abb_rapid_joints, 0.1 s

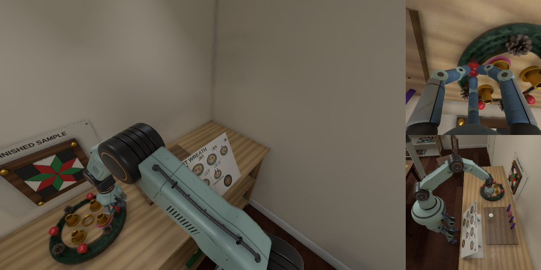R joints -15 49 82 1 37 -60, 588 168 83, 11 6 -99, 26 96 9, 16, tips 0 -16 146, 14 8 147, -14 8 147. Torso joints 315. Base. Camera 29 148 782, 56 -57 -60, -71 -70 0
MoveAbsJ [-15.0,49.2,82.5,0.7,37.0,-60.1], vmax, fine, tool0;
g_MoveTo 15.8;
Set_thumb [0.0,-15.5,146.3];
Set_index [13.8,8.1,146.6];
Set_middle [-14.1,8.0,146.7];
Set_torso [315.0];
Set_base [0.0,0.0,0.0];

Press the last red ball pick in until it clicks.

MoveAbsJ [-14.9,49.4,82.2,0.7,37.4,-60.2], vmax, fine, tool0;
g_MoveTo 31.0;
Set_thumb [0.0,-29.5,146.8];
Set_index [25.3,14.6,146.1];
Set_middle [-25.0,14.6,146.2];
Set_base [0.0,0.2,0.0];
